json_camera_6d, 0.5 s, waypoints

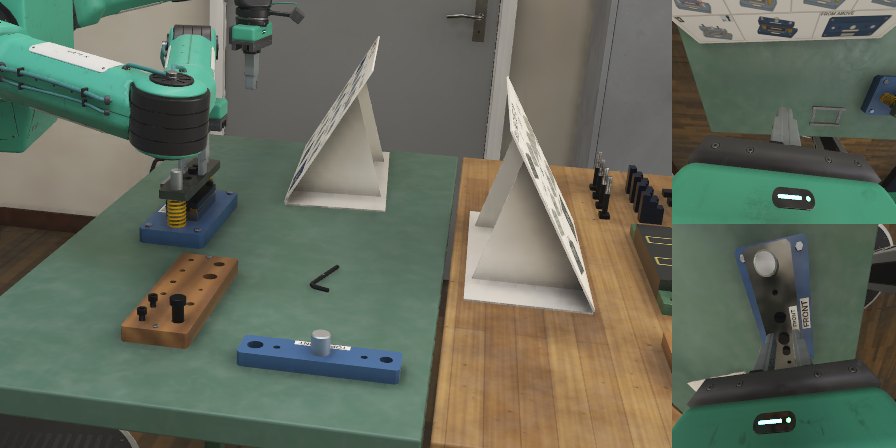R -249 -100 1669, -5 94 34, -99 -10 12, 24. L -174 -289 1972, -5 94 33, -27 31 -91, 0. Base. Camera 582, 5 -94 -34
{"right": {"position": [-0.249, -0.100, 1.669], "rotation": [-0.148, 0.334, -0.931, -0.988, -0.101, 0.121], "gripper": 0.024}, "left": {"position": [-0.174, -0.289, 1.972], "rotation": [0.961, 0.138, -0.240, -0.272, 0.308, -0.912], "gripper": 0.000}, "base": [0.000, 0.000, 0.000]}

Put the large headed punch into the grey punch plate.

{"right": {"position": [-0.247, -0.122, 1.654], "rotation": [-0.148, 0.334, -0.931, -0.988, -0.100, 0.121], "gripper": 0.024}, "left": {"position": [-0.174, -0.289, 1.972], "rotation": [0.961, 0.138, -0.240, -0.272, 0.309, -0.911], "gripper": 0.000}, "base": [0.000, 0.000, 0.000]}
